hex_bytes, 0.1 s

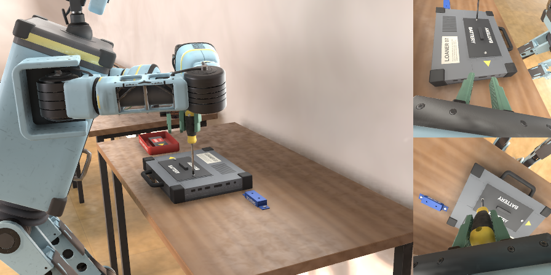R -65 383 1441, -2 100 -4, -90 0 43, 32. L -132 465 1733, 4 64 -76, -100 1 -4, 30. Base. Camera 584, -1 28 96, 100 5 0

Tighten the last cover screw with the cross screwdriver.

7F980980D7E07FDAC6FF9800800800800800800B9E800800800
